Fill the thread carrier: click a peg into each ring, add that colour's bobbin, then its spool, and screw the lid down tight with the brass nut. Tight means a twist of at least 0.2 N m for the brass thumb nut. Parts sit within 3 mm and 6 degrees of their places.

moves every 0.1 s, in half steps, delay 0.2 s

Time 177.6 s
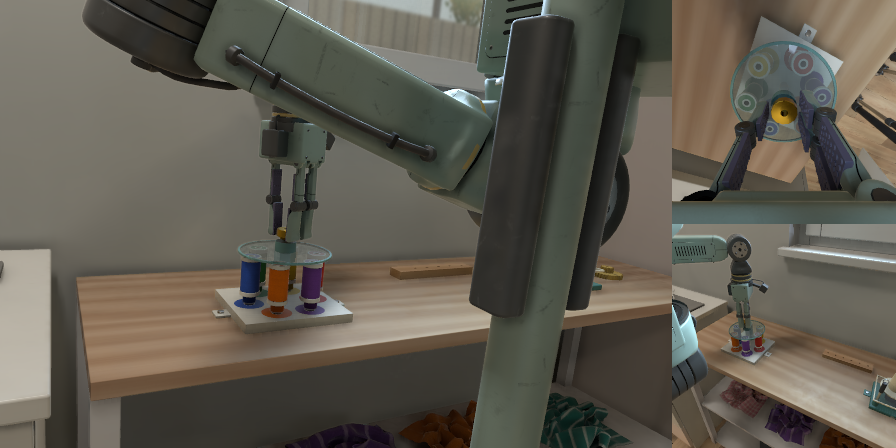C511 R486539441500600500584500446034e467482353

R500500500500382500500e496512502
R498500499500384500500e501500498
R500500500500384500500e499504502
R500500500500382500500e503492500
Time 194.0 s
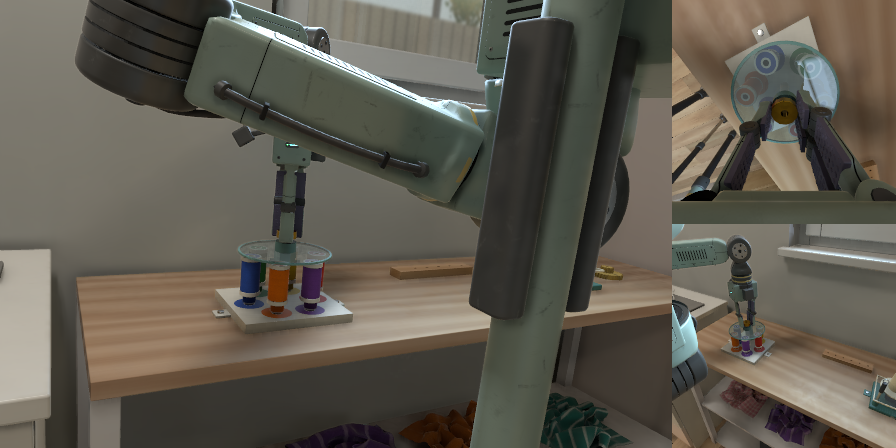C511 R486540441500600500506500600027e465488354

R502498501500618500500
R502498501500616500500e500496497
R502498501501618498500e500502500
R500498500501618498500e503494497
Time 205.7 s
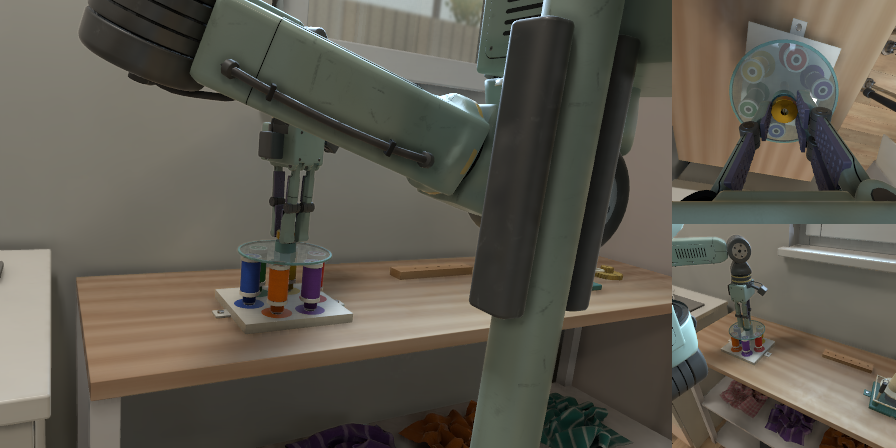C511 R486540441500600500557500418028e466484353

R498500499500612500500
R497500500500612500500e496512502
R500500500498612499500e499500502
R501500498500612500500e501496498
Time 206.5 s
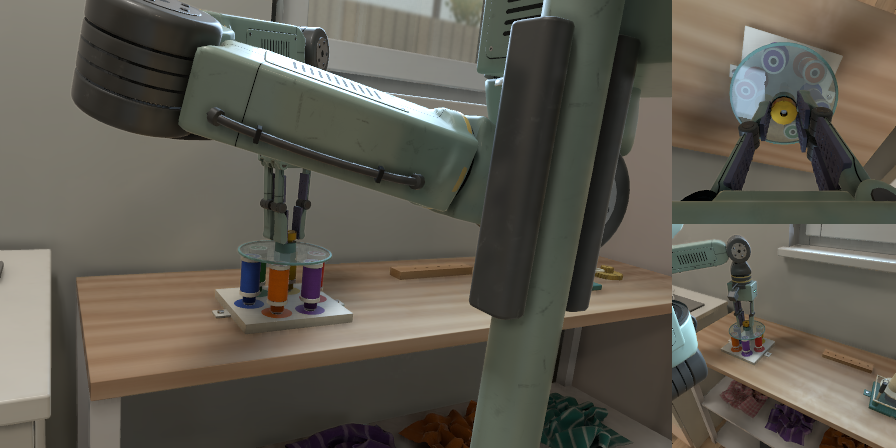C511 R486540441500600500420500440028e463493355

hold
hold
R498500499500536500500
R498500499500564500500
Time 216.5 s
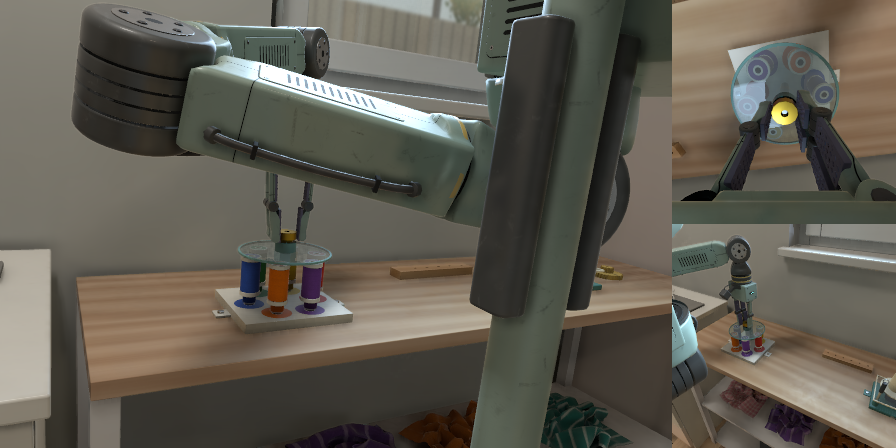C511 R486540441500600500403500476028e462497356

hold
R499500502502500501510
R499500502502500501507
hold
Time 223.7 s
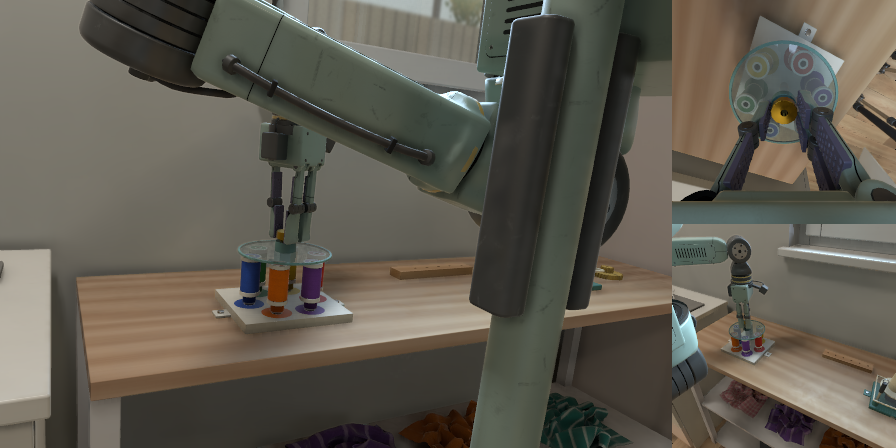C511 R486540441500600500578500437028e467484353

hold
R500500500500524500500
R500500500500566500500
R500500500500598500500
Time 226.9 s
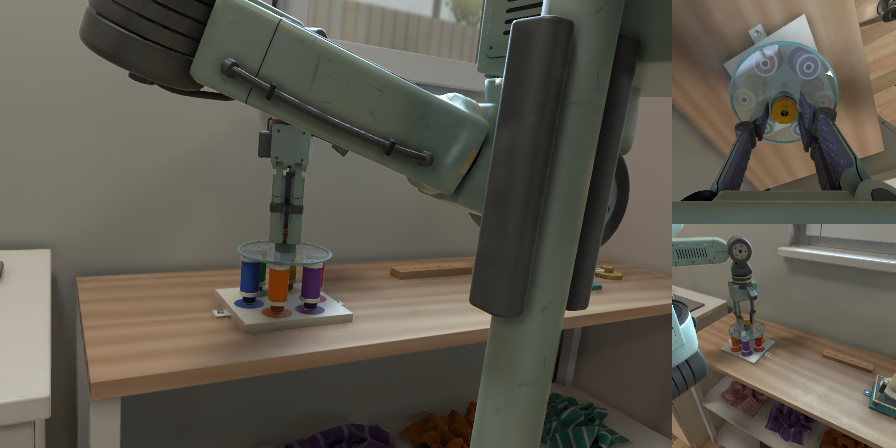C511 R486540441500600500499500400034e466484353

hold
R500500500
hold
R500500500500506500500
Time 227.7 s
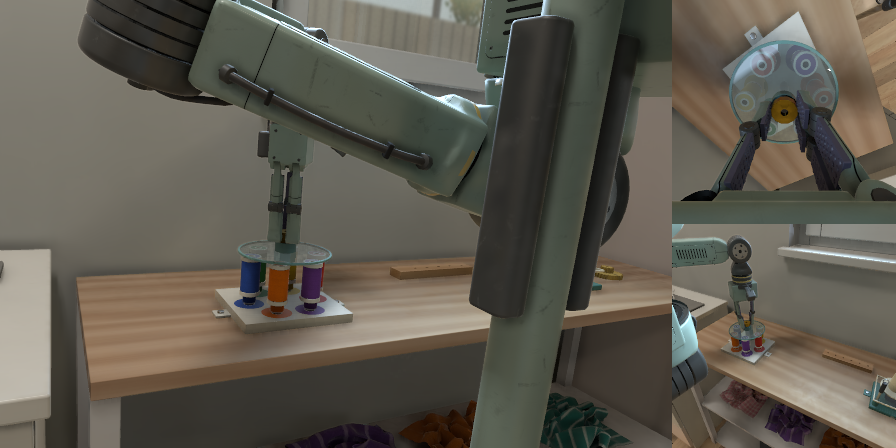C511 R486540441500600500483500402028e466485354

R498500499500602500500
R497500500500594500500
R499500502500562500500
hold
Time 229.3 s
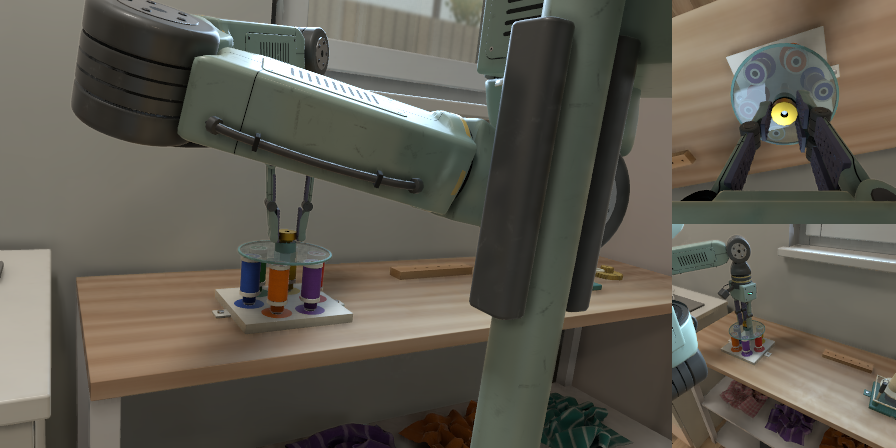C511 R486540441501600500402501481027e463495355

hold
R500500500500478500500e504484498
R500500500500438500500
R500500500500406500500
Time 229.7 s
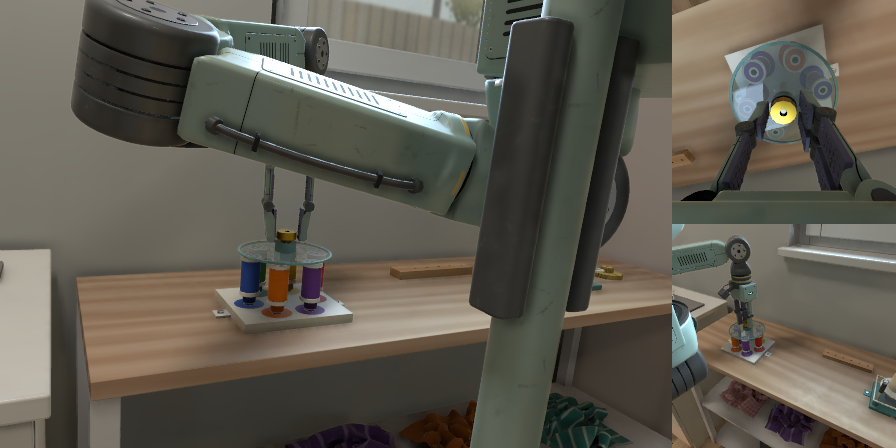C511 R486540441500600501402500480034e463495355

R500500500500394500500
R500500500500392500500
R500500500500394500500e518452494
R500500500500394500500e510476498
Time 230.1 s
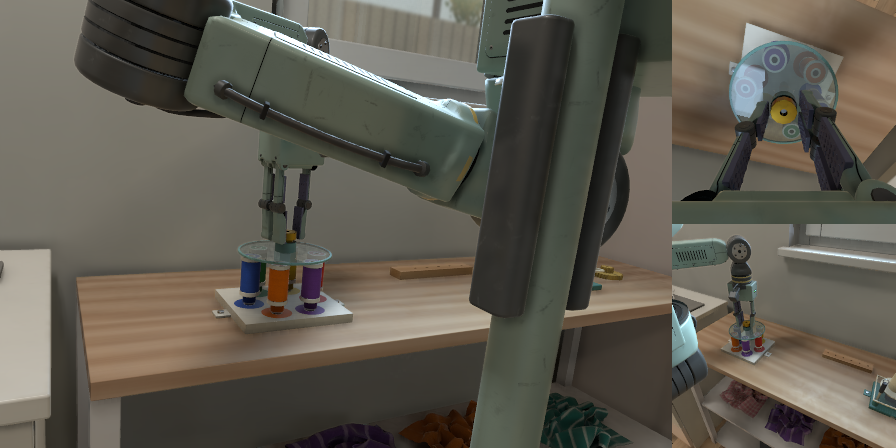C511 R486540441500600500434500425034e465488354

R500498500500394500500e504490498
R500500500501394498500e501498498
R500500500500394500500e500498500
R500500500500392500500e499504502
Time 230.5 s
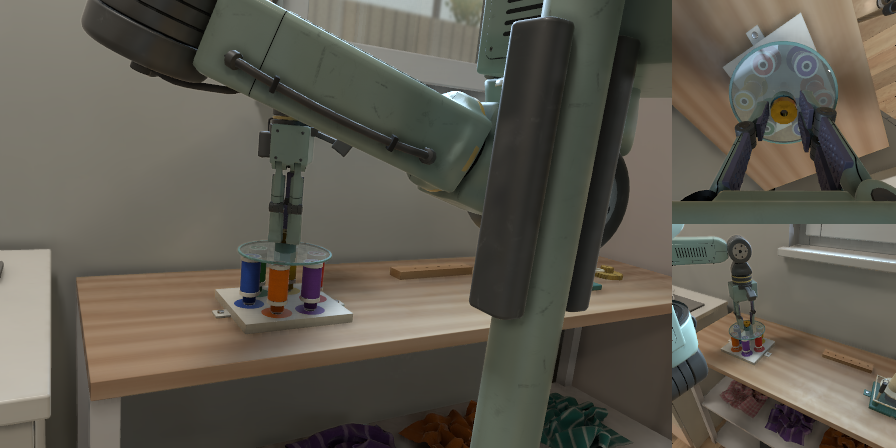C511 R486540441500600500503500400034e467483353

R500500500500392500500e499506502
R500500500500414500500
R500500500500456500500
hold
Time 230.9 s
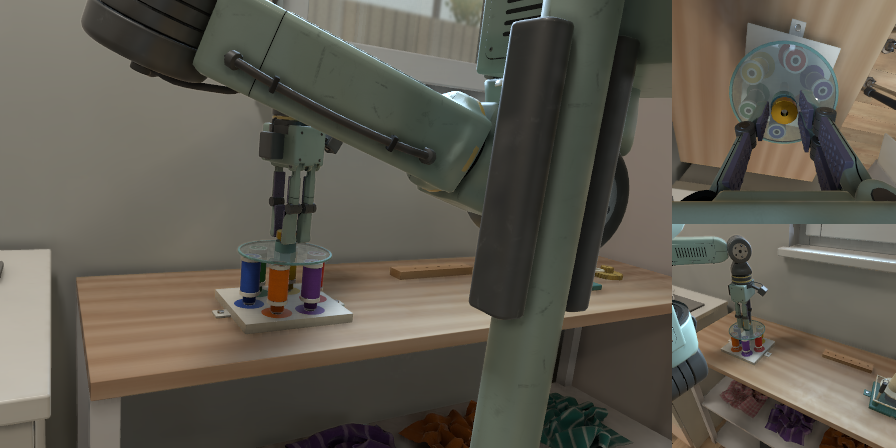C511 R486540441500600500570500428034e467483353

hold
R500500500500502500485
hold
R500500500500500500500
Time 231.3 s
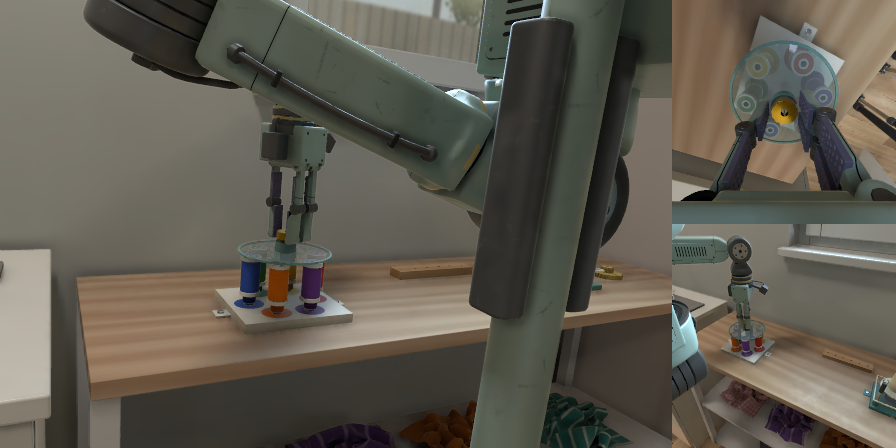C511 R486540441500600500578500437034e467481353

hold
hold
hold
R500500500500522500500
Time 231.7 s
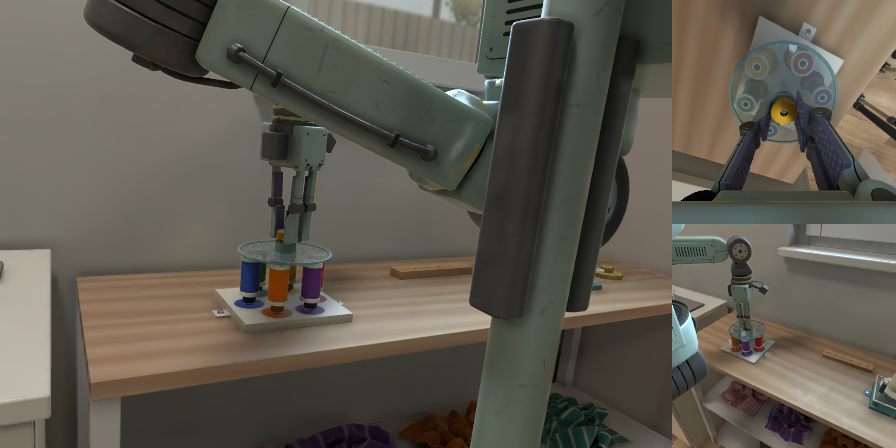C511 R486540441500600500577500437027e467481353

R500500500500564500500
R500500500500600500500
R502500501500612500500
R501500498500612500500
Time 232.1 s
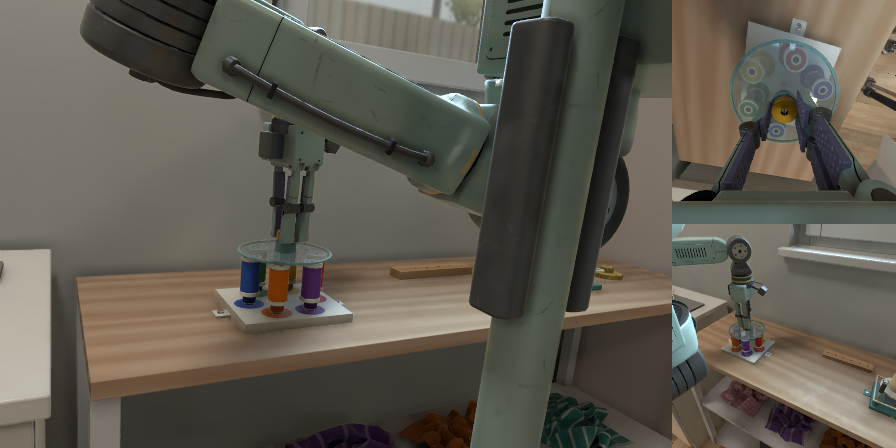C511 R486540441500600500557500418028e467484353

R498500499500610500500
R497502500500610500500e495516503
R500502500500612500500e499504504
R501500498500612500500e497510503
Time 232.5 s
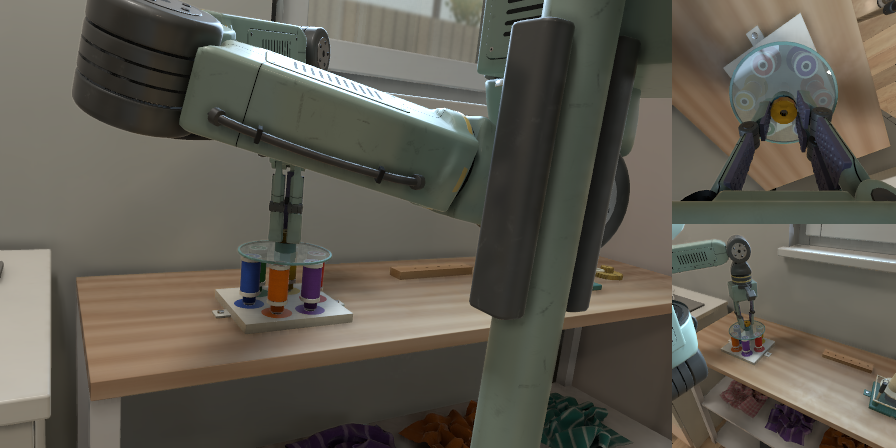C511 R486540441500600501483501401028e463493355

R498500499500612500500e502498501
R496500502500588500500
R499500502500548500500
hold
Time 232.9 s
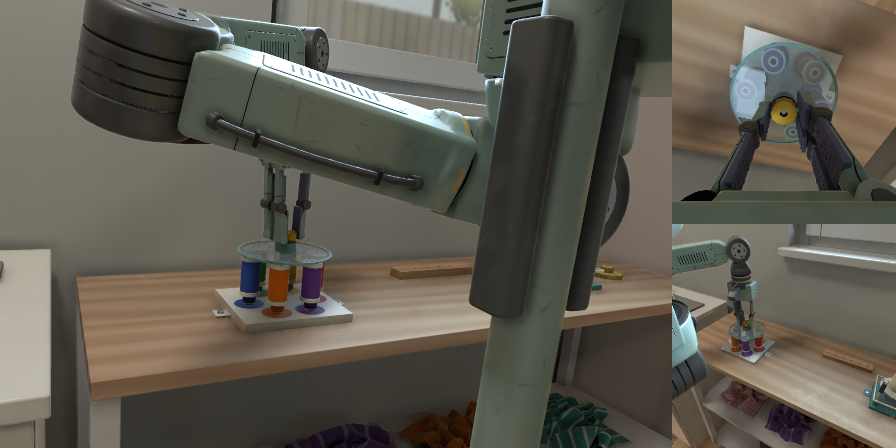C511 R486540441500600500420500440028e463494355

hold
hold
R498500499499534502500e499502502
R498500499500564500500
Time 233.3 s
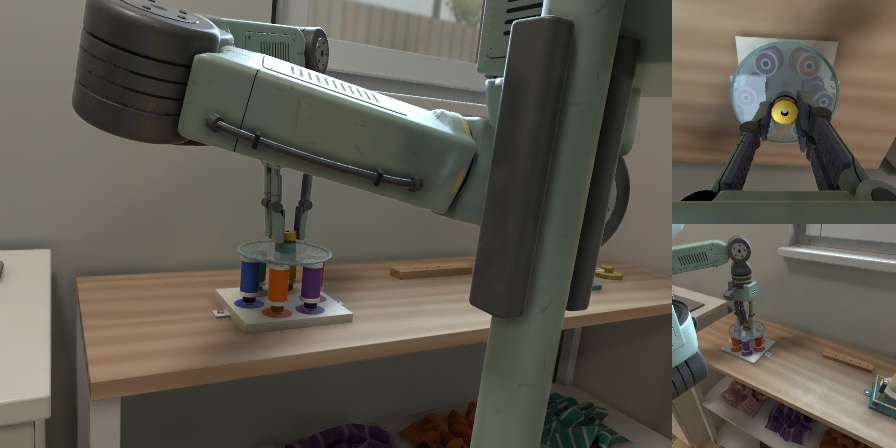C511 R486540441501600500413501451027e463495355

R498500499502554501500
R497500500502522501500
hold
hold
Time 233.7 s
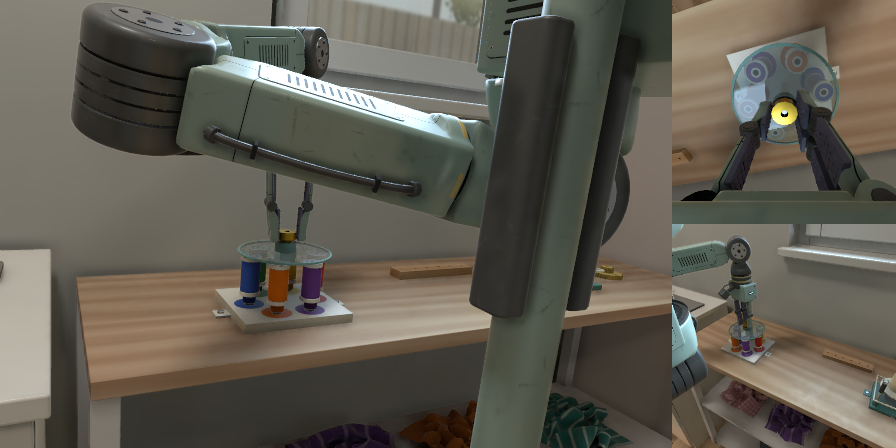C511 R486540441500600500402500479027e462497356

R499500502500500500510
R499500502500500500507
hold
hold
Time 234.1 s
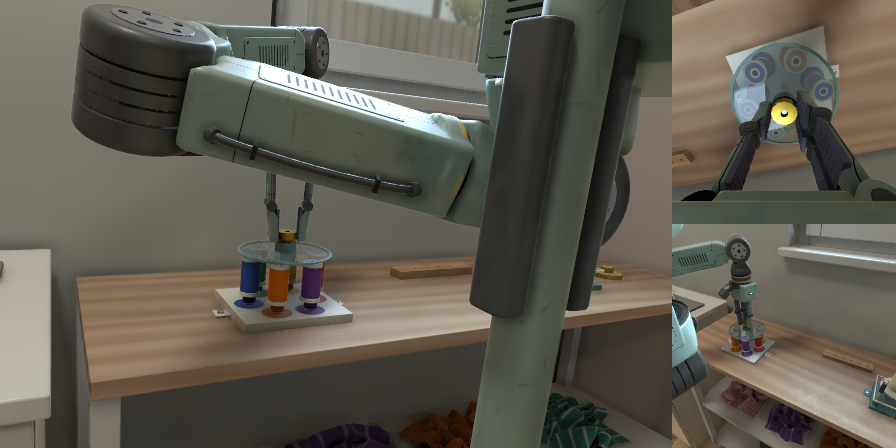C511 R486540441500600500402500480030e462497356

R500500500500494500500
R500500500500458500500
R500500500500420500500
R500500500500398500500
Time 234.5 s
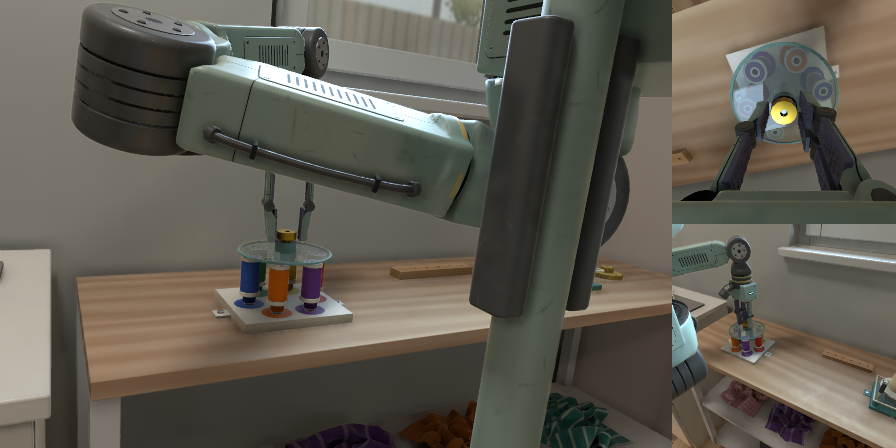C511 R486540441500600500403500477034e462497356

R500500500500394500500
R500500500500394500500
R500500500500392500500e518450492
R500500500500396500500
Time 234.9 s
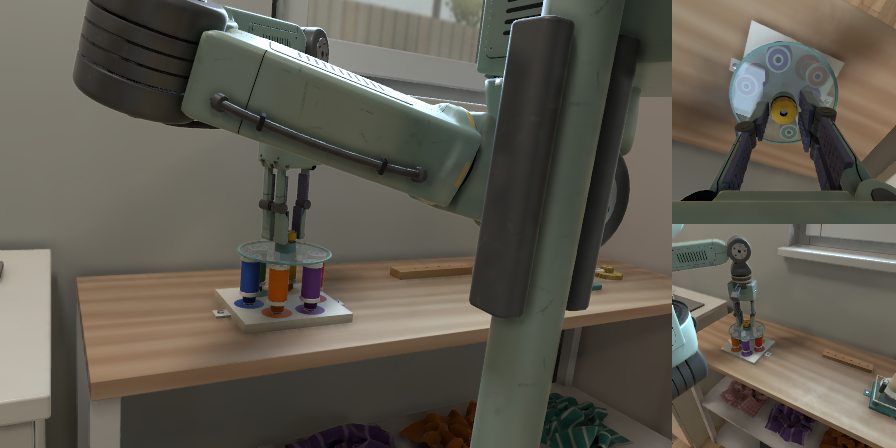C511 R486540441500600500441500419034e464491354

R500500500500394500500e511472496
R500500500500394500500e503494500
R500500500500394500500e503494500
R500500500500392500500e500500500
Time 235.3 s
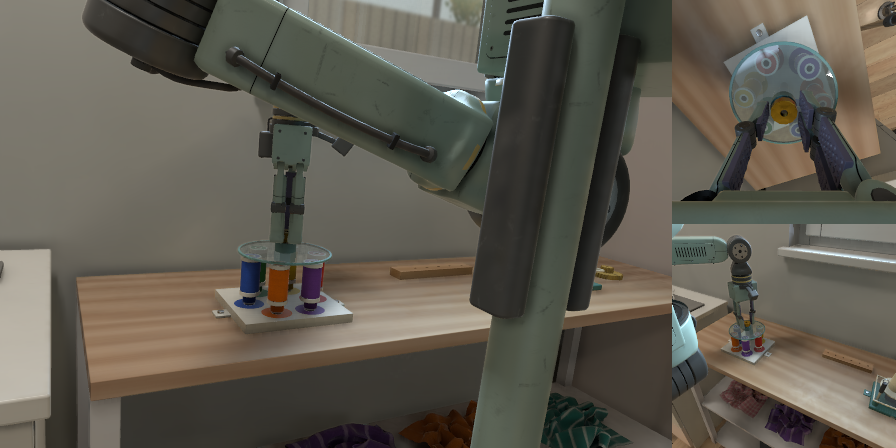C511 R486540441500600500512500401034e467482353

R500500500500398500500
R500500500500436500500
R500498500500474500500
R500500500
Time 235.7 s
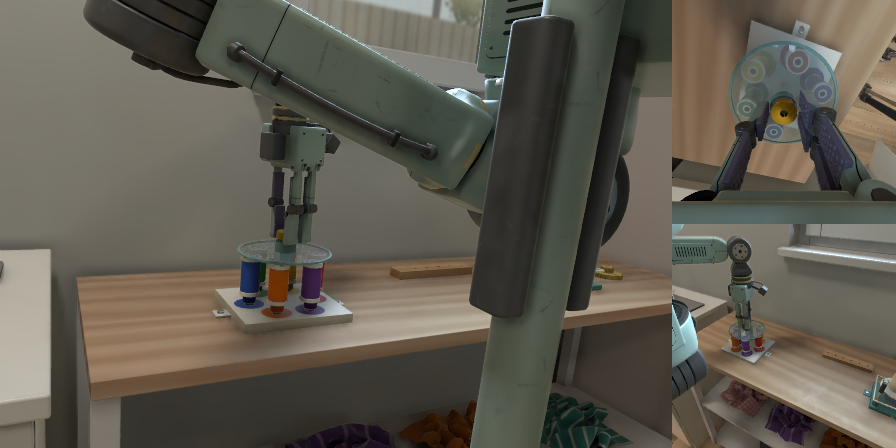C511 R486540441500600500574500432034e468481353

R500500500500500500485
hold
hold
hold
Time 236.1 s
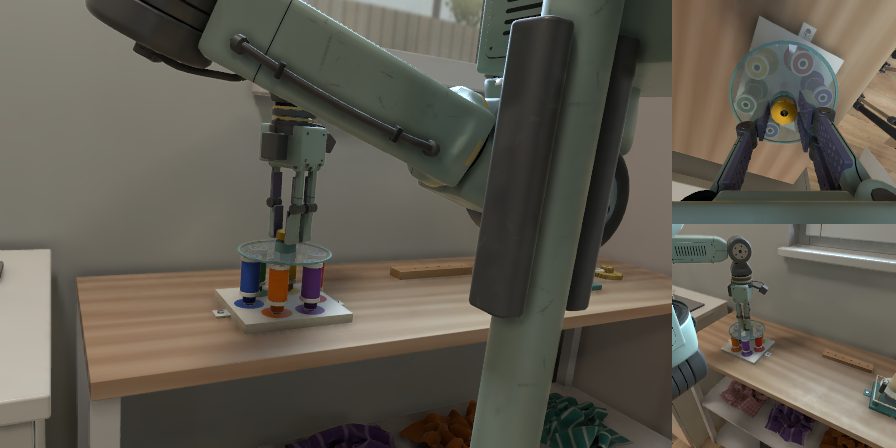C511 R486540441500600500577500436030e468480353

hold
hold
R500500500500508500500
R500500500500544500500
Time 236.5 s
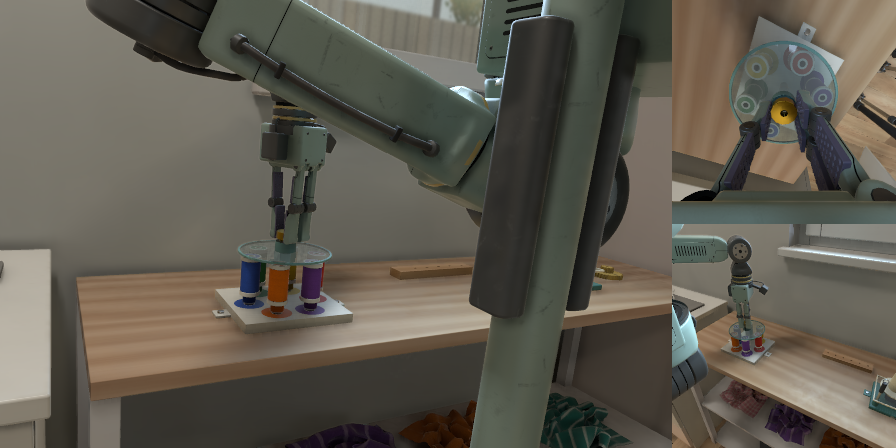C511 R486540441500600500577500436027e468480353

R500500500500584500500
R500500500500608500500
R501500498500610500500
R501500498500612500500
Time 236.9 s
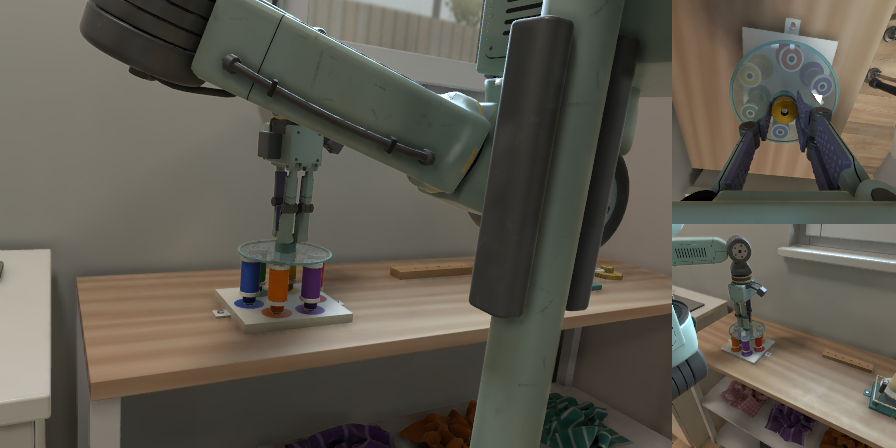C511 R486540441500600500548500412028e467483353

R498500499500612500500
R497500500500612500500e494522508
R500502500500614500500e499504502
R498500499499612502500e499502502
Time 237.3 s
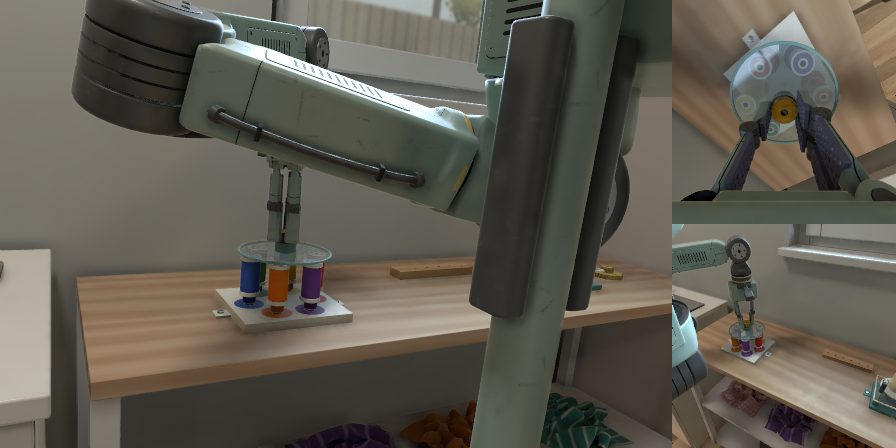C511 R486540441500600501473501404028e463493355

R497500500499606502500e502492501
R499500502500570500500
R500500497500530500500
R498500499
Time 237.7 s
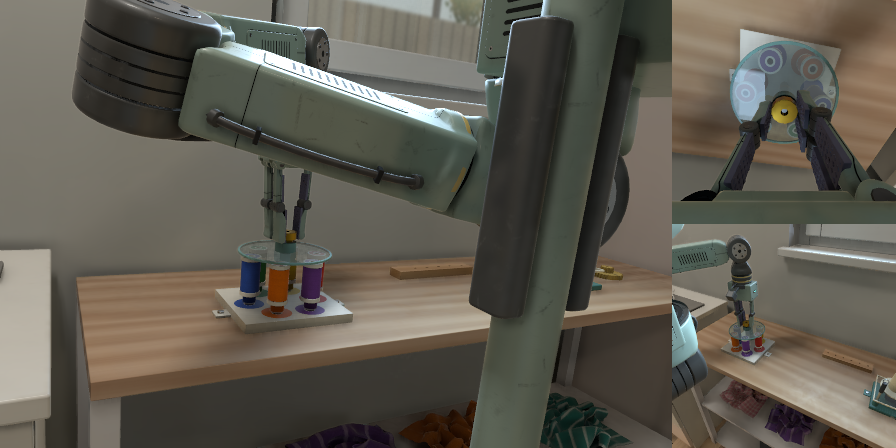C511 R486540441500600500415500447028e463494355

hold
R498500499499506502500
R498500499500534500500e499506502
R498500499500562500500
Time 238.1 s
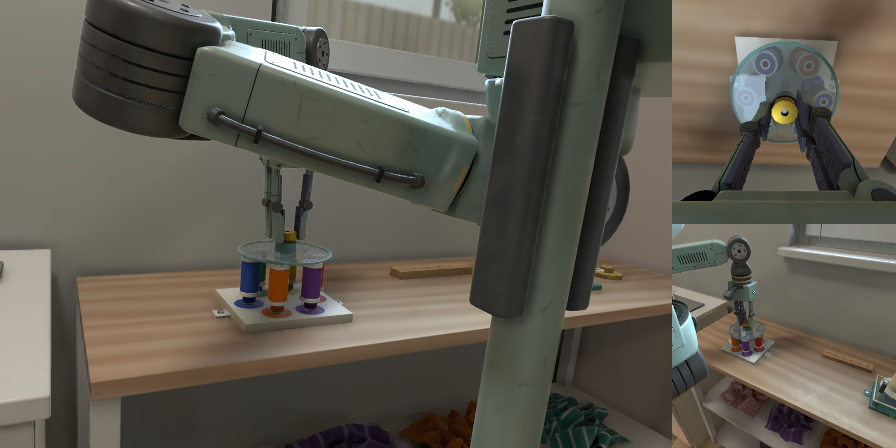C511 R486540441500600500412500452027e463493355

R497500500500552500500
hold
hold
hold
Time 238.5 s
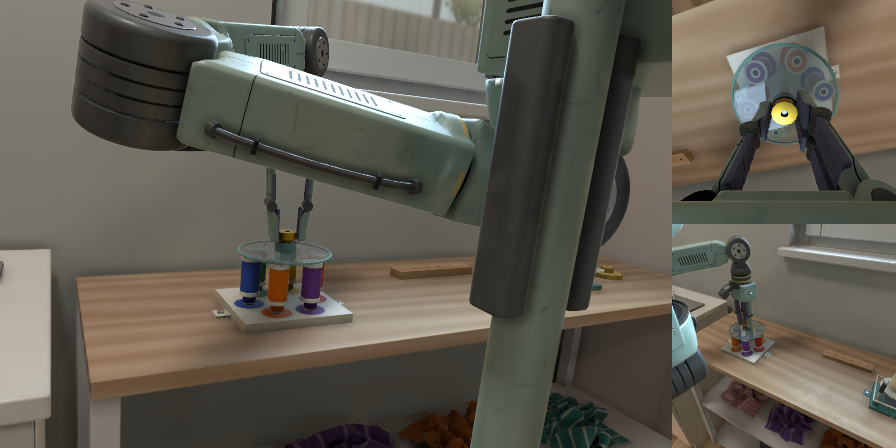C511 R486540441501600500402500481027e463496355

R499500502502500501510
R499500502502500501507
hold
hold
R500500500500478500500
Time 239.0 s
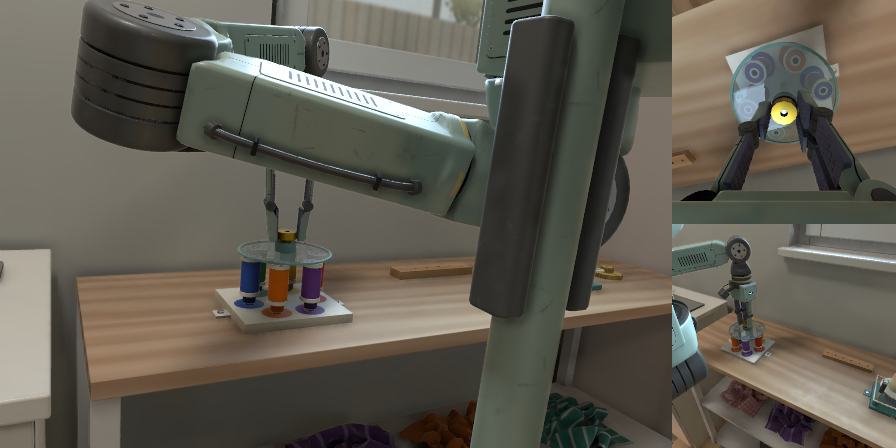C511 R486540441500600500402500481032e463496355

R500500500500438500500
R500500500500406500500
R500500500500394500500
R500500500500392500500e515452492
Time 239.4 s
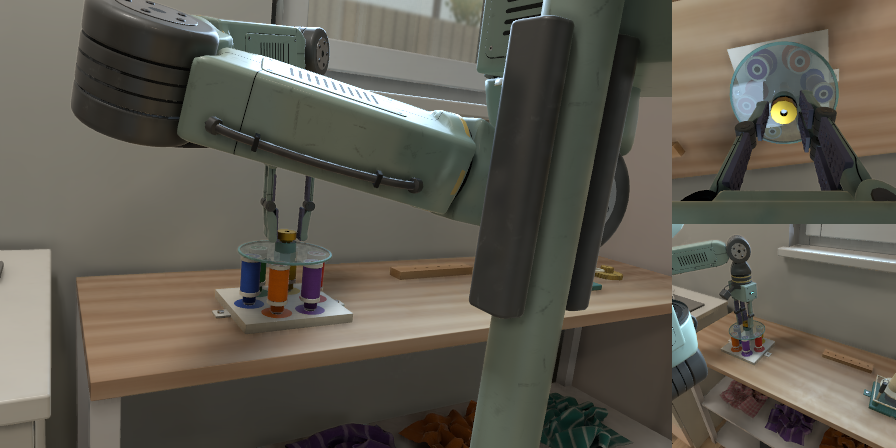C511 R486540441500600500407500463034e463494355

R500500500500392500500
R500500500500392500500
R500500500500394500500e507484495
R500500500500394500500e504492498
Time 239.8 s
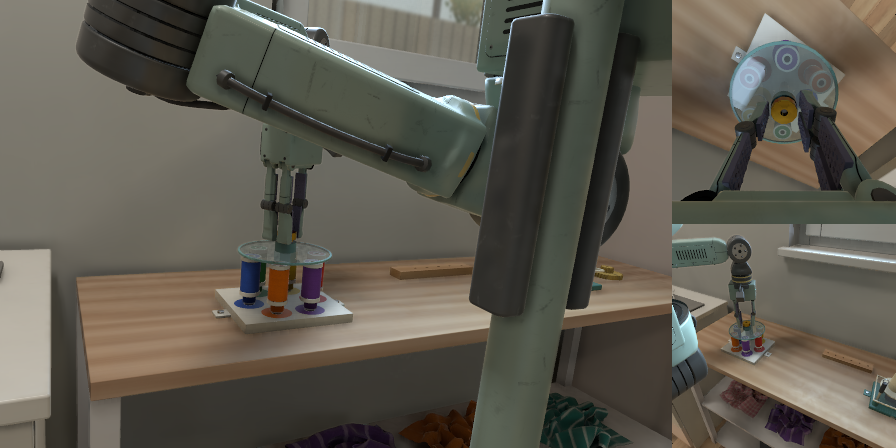C511 R486540441500600500458500409034e466485353

R500500500501394498500e503496500
R500500500500394500500e501496498
R500500500500394500500e498504499
R500500500500416500500e493518502
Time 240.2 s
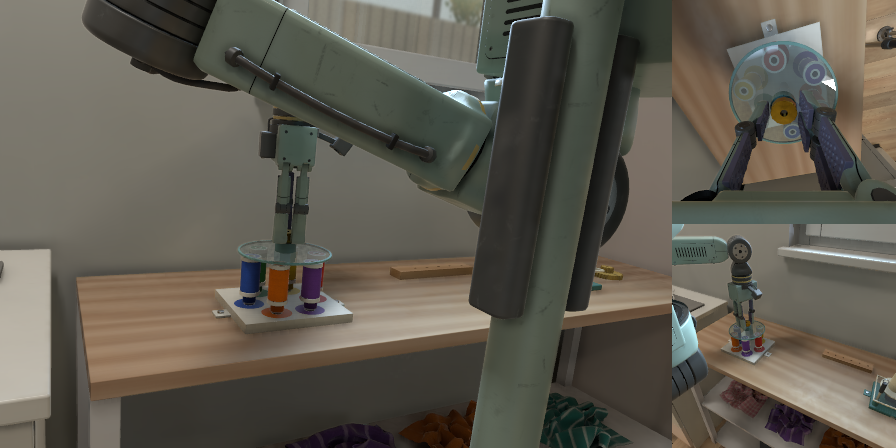C511 R486540441500600500531500405034e467482353

R500500500500456500500
R500500500
hold
R500500500500502500485
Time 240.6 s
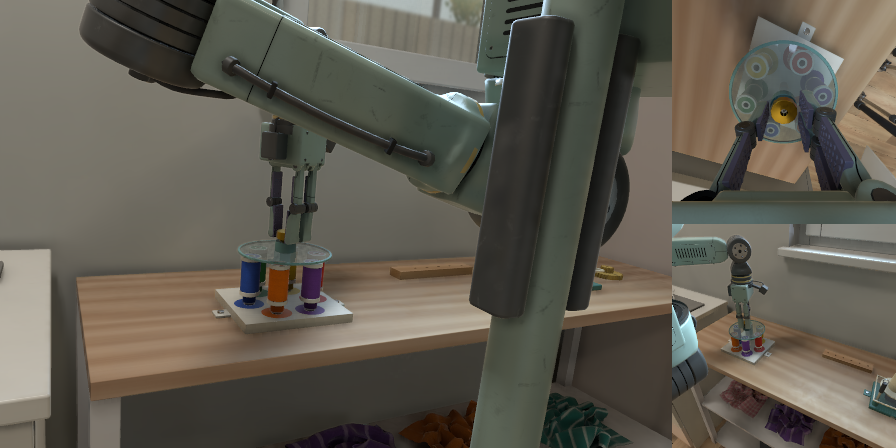C511 R486540441500600500577500436034e466484353

hold
R500500500500500500500
hold
hold
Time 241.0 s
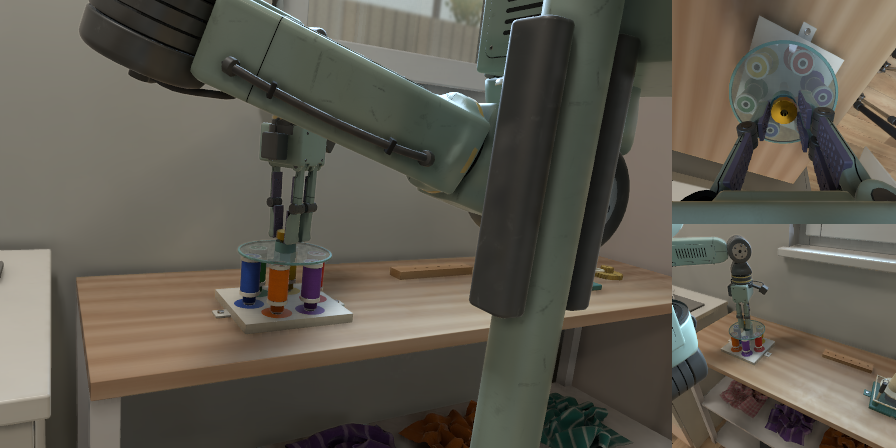C511 R486540441500600500577500436028e466484353

hold
R500500500500522500500
R500500500500564500500
R500500500500600500500
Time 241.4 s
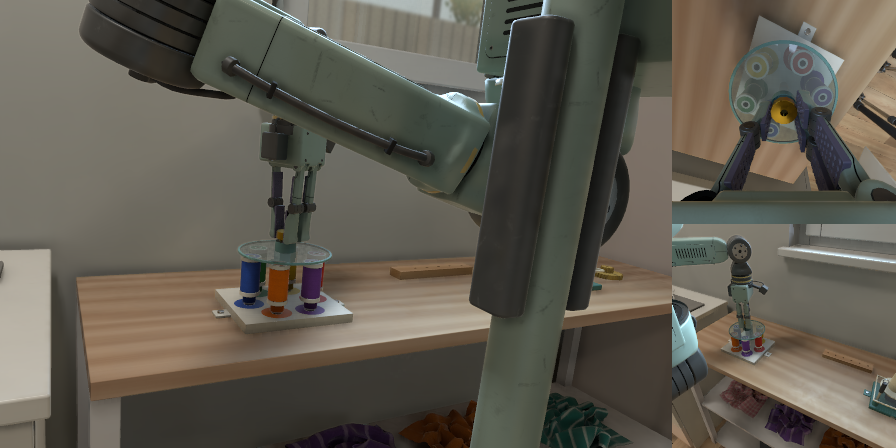C511 R486540441500600500577500436027e466484353

R502500501500610500500
R501500498500610500500
R498500499500612500500e493524505
R497500500500614500500e499506502
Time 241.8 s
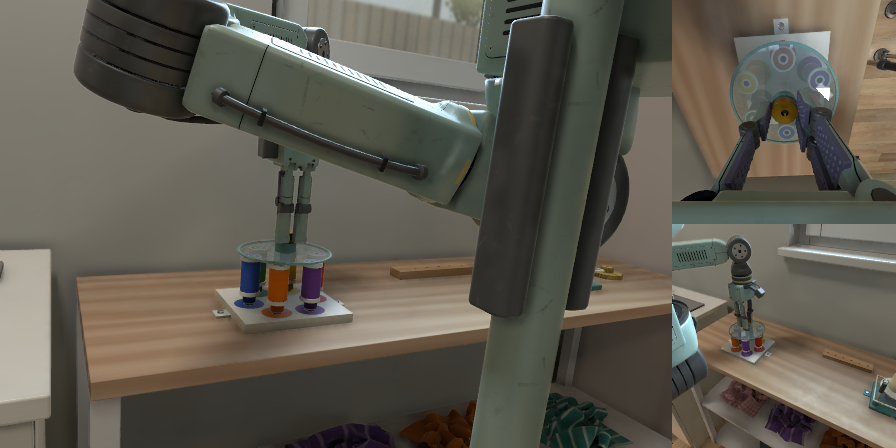C511 R486540441500600500531500405028e464491354

R499500502500612500500e497508503
R501500498499610502500e501492498
R498500499500612500500
R497500500500590500500e497510503
